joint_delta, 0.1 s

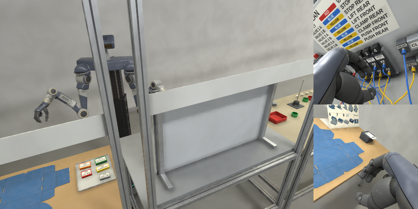R joints 24 24 31 120 15 -96 -9, 411 -453 1102, 32 8 -94, 78 -60 21, 28, tips 15 25 124, 24 68 125, 6 68 125, -10 40 66, -21 39 59. L joints 59 18 5 128 15 -86 -6, 325 538 1142, 33 27 -90, -57 -71 -42, 28, tips 15 -26 125, 24 -68 125, 6 -68 125, -10 -40 66, -21 -39 59. Torso joints 691. Base. Camera 1693 519 1917, -88 -6 -48, -5 100 -5

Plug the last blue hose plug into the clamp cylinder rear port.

done
